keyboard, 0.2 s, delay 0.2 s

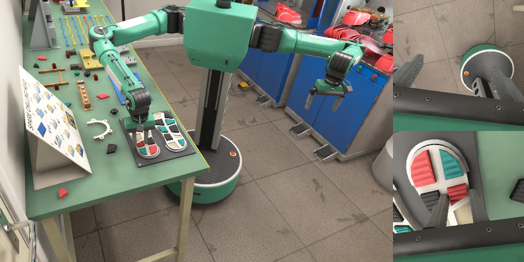R -156 804 885, 0 100 0, -94 0 -35, 33. L 593 647 1007, 0 100 0, -100 0 -3, 110. Base. Camera 1700, 6 63 77, 100 -9 0

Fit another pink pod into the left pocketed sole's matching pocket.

R> a2 r16 w2
